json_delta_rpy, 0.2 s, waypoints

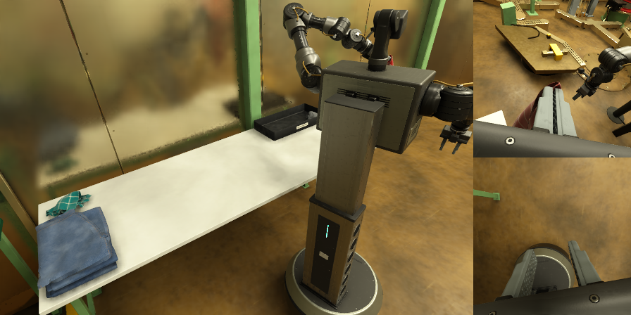R 510 -265 170, 15 8 -99, 4 -100 -7, 43. L 467 98 588, 57 -67 -47, -77 -64 0, 2. Base. Camera -1058 -367 964, 58 61 -54, 69 -72 -7

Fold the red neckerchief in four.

{"right": {"position": {"x": -0.6, "y": -0.4, "z": 0.3}, "rotation": {"roll": 0.0, "pitch": -0.1, "yaw": 0.0}}, "left": {"position": {"x": -0.8, "y": -0.6, "z": 0.5}, "rotation": {"roll": 0.0, "pitch": -0.1, "yaw": 0.0}, "grip": 0.00}, "base": {"forward": -55.6, "left": 0.0, "turn_left": 0.0}}
